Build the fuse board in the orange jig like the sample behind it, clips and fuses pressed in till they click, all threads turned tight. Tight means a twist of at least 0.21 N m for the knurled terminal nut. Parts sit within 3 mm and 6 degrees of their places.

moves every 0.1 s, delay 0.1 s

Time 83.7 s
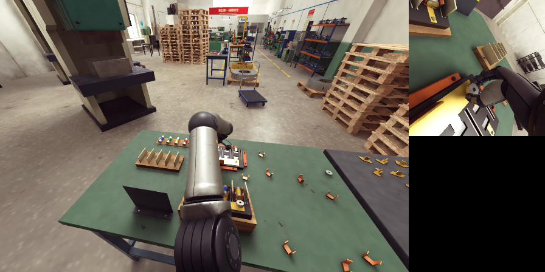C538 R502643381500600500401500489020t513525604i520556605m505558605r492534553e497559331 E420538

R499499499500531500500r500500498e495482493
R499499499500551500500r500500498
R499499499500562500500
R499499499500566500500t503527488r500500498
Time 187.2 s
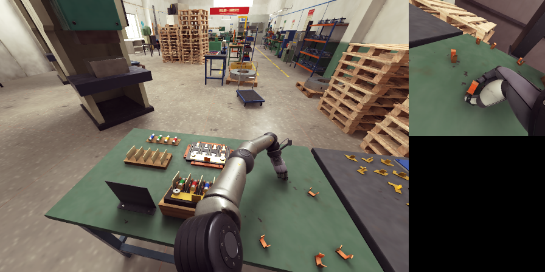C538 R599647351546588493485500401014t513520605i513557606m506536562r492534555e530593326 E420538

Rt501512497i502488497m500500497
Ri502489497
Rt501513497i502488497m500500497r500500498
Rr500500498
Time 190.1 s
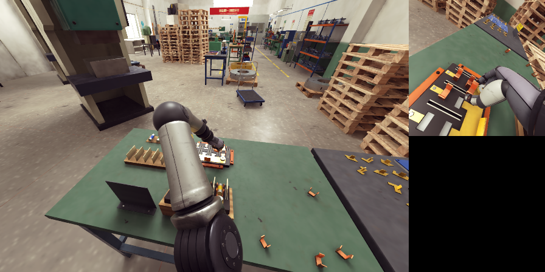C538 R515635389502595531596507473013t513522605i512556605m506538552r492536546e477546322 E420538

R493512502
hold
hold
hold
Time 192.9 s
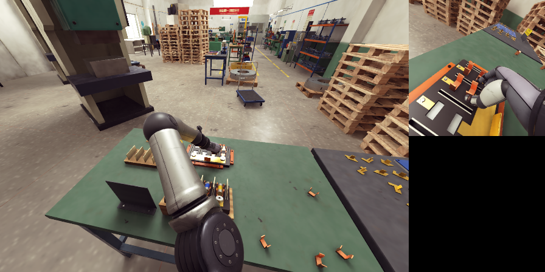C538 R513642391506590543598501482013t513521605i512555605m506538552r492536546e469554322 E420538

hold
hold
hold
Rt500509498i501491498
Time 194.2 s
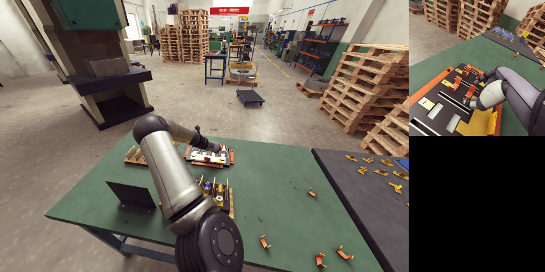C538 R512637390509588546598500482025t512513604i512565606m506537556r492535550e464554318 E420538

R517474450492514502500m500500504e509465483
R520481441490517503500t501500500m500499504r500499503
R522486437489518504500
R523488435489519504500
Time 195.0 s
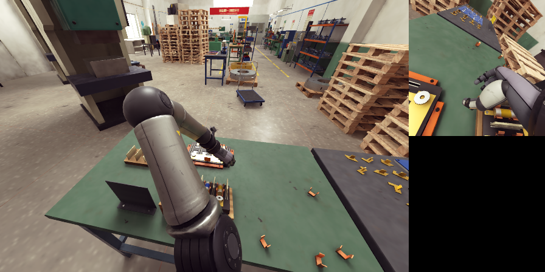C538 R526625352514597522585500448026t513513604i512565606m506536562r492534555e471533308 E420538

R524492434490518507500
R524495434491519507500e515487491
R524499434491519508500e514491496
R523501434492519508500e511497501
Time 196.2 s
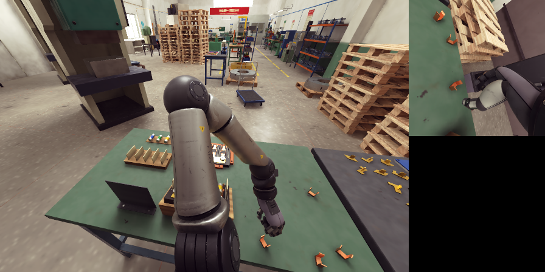C538 R548626287486599495537501407026t513513604i512565606m506536562r492534555e489529312 E420538

R505518485
R501510494
hold
R499500499500500500500
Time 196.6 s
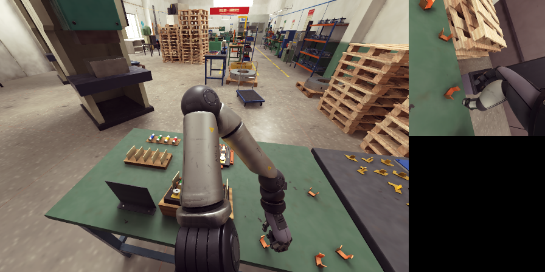C538 R550631281484599495533500405026t513513604i512565606m506536562r492534555e496536319 E420538

hold
hold
R500511502e503510508
R500522505500499500500e507519514
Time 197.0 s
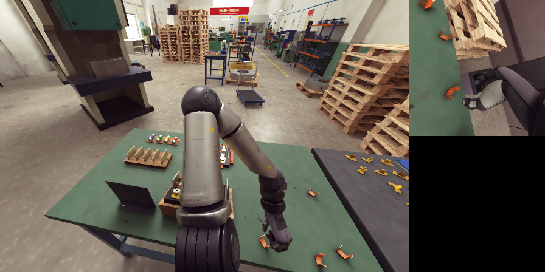C538 R550631281484598495533500405026t513513604i512565606m506536562r492534555e496536320 E420538

R500532505e510528519
R500534504e511530519
R500531501e509529517
R499525499e506524513
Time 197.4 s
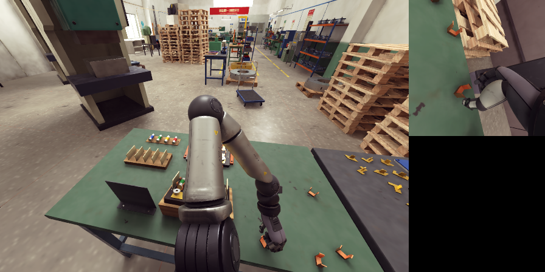C538 R551641283483598494534500406026t513513604i512565606m506536562r492534555e499543325 E420538

R499515499
R499507499
hold
hold
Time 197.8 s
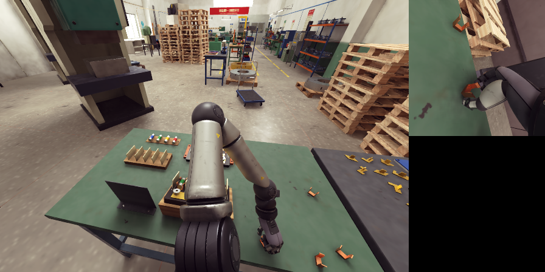C538 R551647283484598494534500406026t513513604i512565606m506536562r492534555e500550328 E420538

hold
Rt500505500i501494500
hold
Rt500505500i500494500
Rt500504500i500494500
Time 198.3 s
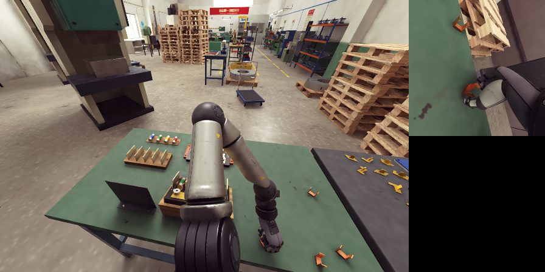C538 R551647283484598494534500406019t513517605i513560606m506536562r492534555e500550328 E420538

Rt500504500i500494500
Rt500504500i500494500
Rt500501500i500497500
Rt500505499i501494498m500500499r500500499
Rt500510498i501490497m500500497r500500497
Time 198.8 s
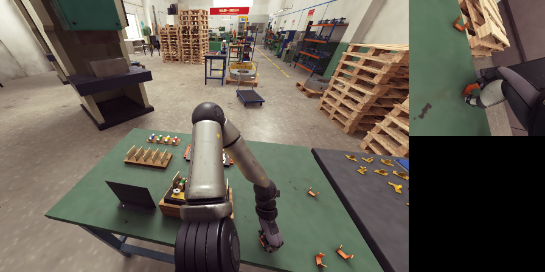C538 R551647283484598494534500406014t513519605i513556606m506536562r492534555e500550328 E420538

Rt501512497i502489496
Rm500500497
Rt501513497i502488497m500500497r500500498
Rr500500498
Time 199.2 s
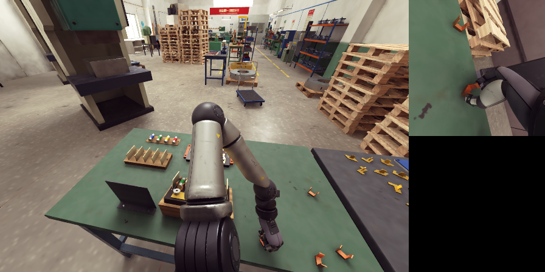C538 R551647283484598494534500406013t513520604i513555605m506537559r492534553e500550328 E420538

Rm500500497r500500498
hold
Rm500500497r500500498
R499497499
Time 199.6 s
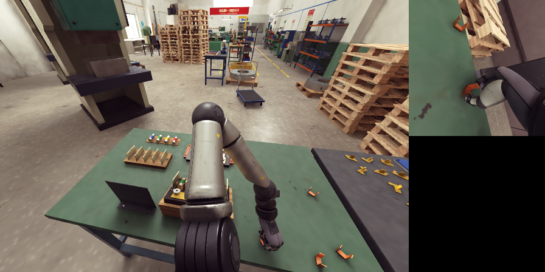C538 R551647283484598494534500406013t513520604i513555606m506537556r492534550e500550328 E420538

R499484499e487497498
R498470503500499500500m500501499r500501498e475490494
R491463517501495499500
R482463534501491499500
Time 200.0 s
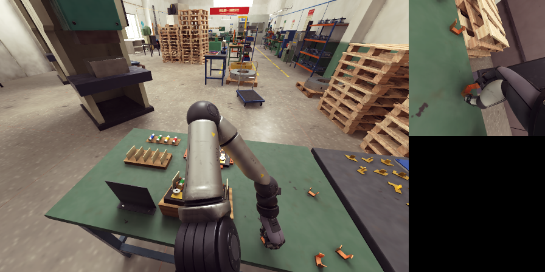C538 R551641283484598494534500406013t513520604i513555606m506537554r492535548e497548327 E420538

R475467547502487498500
R473469553502485498500m500500499r500501499
R472470555502485498500
R472471556502484499500
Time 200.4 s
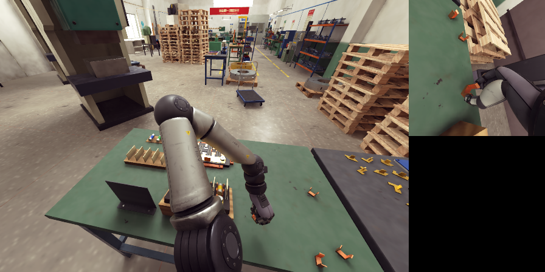C538 R544630299487599494547501412013t513520604i513555606m506538553r492536547e479541320 E420538

R472471556502484499500
R472472557503484499500
R472473557503485499500e480493479
R471476557503485499500e489492483
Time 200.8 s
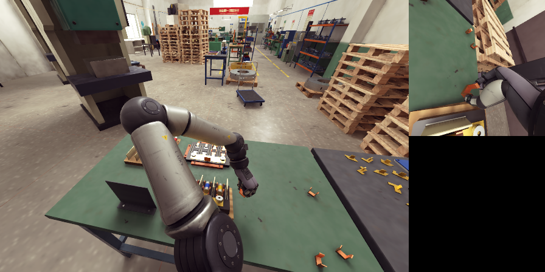C538 R535621318489599494562502422013t513520604i513555606m506538552r492536546e466539310 E420538

R471487558503484500500
R471498559503483500500
R471509560504483500500
R471516560504484500500
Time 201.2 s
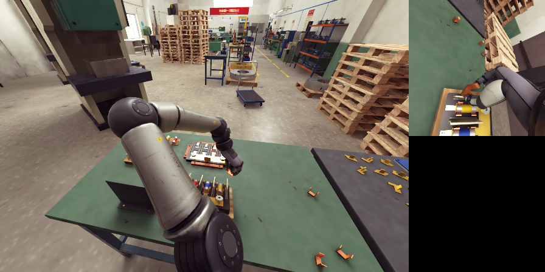C538 R525617338491600495576504435013t513520604i513555606m506538552r492536546e462538307 E420538

R471519559504484500500
R471520558504484500500
R471519558504484500500
R472519558504483500500
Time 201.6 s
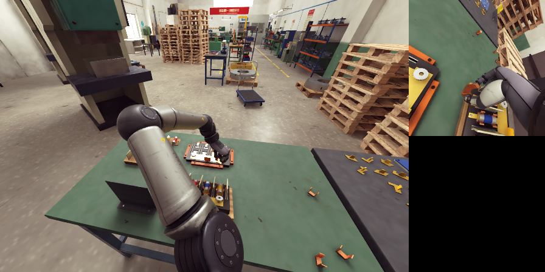C538 R516623358492600498587506450013t513520604i513555606m506538552r492536546e462544311 E420538

R472519559504483500500
R472520558503483501500
R472521558503484501500t502512497
R474522555503485501500
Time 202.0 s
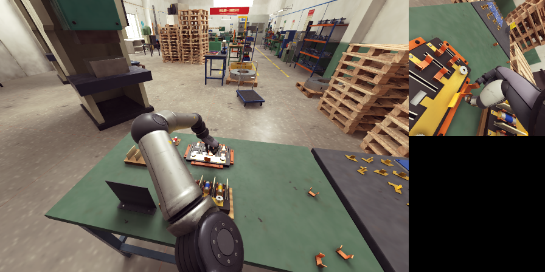C538 R506630377492600499594507468013t513520604i513555606m506538552r492536546e463552318 E420538

R480524544503488501500
R486524530503491501500
R493517515
hold
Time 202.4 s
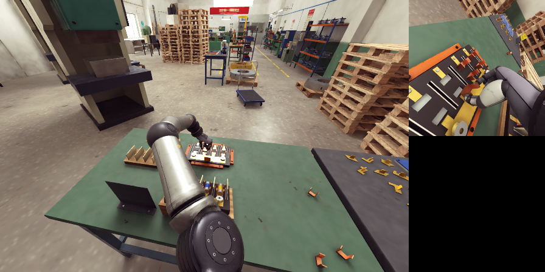C538 R500638391492600501598508481013t514520604i513555606m506538552r492536546e468564324 E420538

hold
hold
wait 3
R500499499
hold
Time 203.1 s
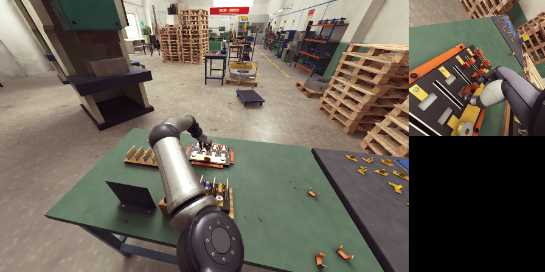C538 R499639393491600501598509482013t514520604i513555606m506538552r492536546e468566325 E420538

hold
R500501500500499500500
R500503500500498499500
R500505500
R500506499
R501504497500499500500
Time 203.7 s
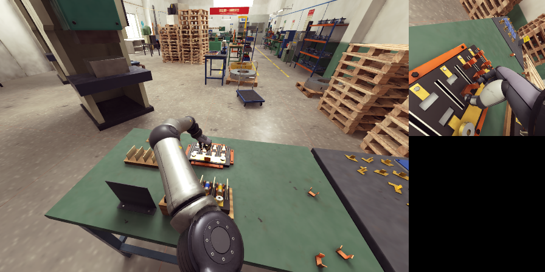C538 R499641393492600501598508484013t514520604i513555606m506538552r492536546e468566326 E420538

R502502495
R502501496497500500500
R501500498493500498500
R499502502487500496500
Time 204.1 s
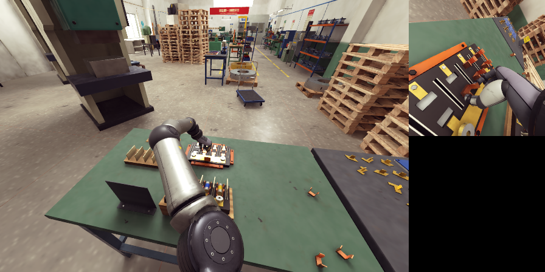C538 R500642392492600500598508484013t514520604i513555606m506538552r492536546e468567326 E420538

R498502505483500495500
R499501505486501496500
R500500503
hold
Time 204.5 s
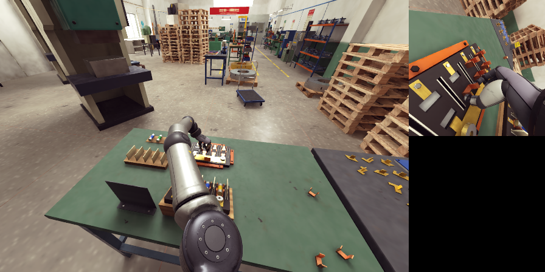C538 R499643393497599483599500483013t514520604i513554606m506538552r492536546e476577330 E420538

hold
hold
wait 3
R499500499
hold
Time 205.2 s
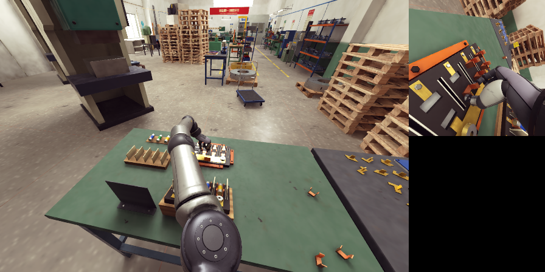C538 R499643394497598482598500483013t514520604i513554606m506538552r492536546e479580331 E420538

hold
hold
Rt500509498i501491497
Rt500503499i500497499
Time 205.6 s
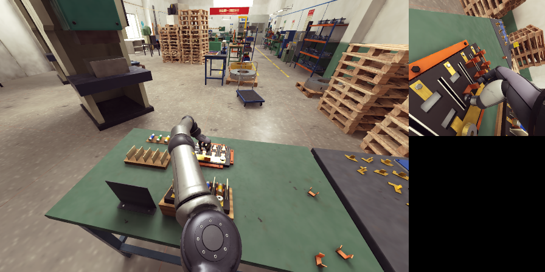C538 R499643394497598482598500483013t513520604i513555606m506538552r492536546e479580331 E420538

R499499499t500499500i500501500
R498499499t500498500i500502500
R498498498t501497500i501503500
R499495498t501495500i501503500
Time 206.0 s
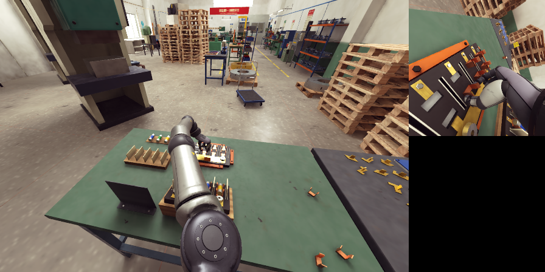C538 R499643394497598482598500483016t513519604i513557606m506538552r492536546e479580331 E420538

R499482498t500493500i500510499m500499504r500499504
R501470496500501500500t499496500i499508499m500499505r500499505
R510466484502506500500i499505500m500500505r500500505
R521470470504512499500m499500505r500499505
